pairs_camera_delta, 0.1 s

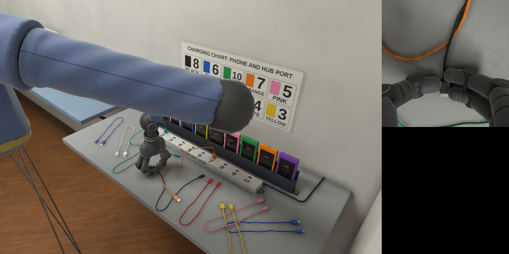R -155 182 1203, -2 77 64, -80 37 -47, 6, tips 0 -18 158, 15 7 160, -15 15 160. Base. Camera 1661, 1 -84 -54

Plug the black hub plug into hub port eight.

position x=+0 y=+1 z=+0 grip=-6 thumb thumb_x=+0 thumb_y=+10 thumb_z=-5 index index_x=+0 index_y=-8 index_z=-4 middle middle_x=+0 middle_y=-7 middle_z=-4 | base forward=+0 left=+0 turn_left=+0.0
